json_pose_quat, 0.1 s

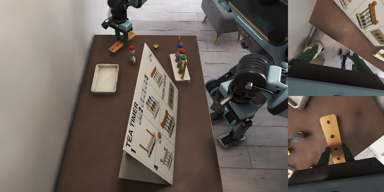R 658 -314 57, 0 -1 -100, 56 -83 0, 39. L 494 337 208, 0 0 -100, 0 -100 0, 110. Base. Camera 847 589 809, -19 -56 -80, -94 33 -1
{"right": {"position": [0.658, -0.314, 0.057], "rotation": [0.003, 0.957, 0.291, -0.003], "gripper": 0.039}, "left": {"position": [0.494, 0.337, 0.208], "rotation": [0.000, -1.000, 0.000, 0.000], "gripper": 0.110}, "base": [0.000, 0.000, 0.000]}

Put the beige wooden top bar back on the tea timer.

{"right": {"position": [0.655, -0.311, 0.107], "rotation": [0.003, 0.942, 0.337, -0.003], "gripper": 0.033}, "left": {"position": [0.494, 0.337, 0.207]}}
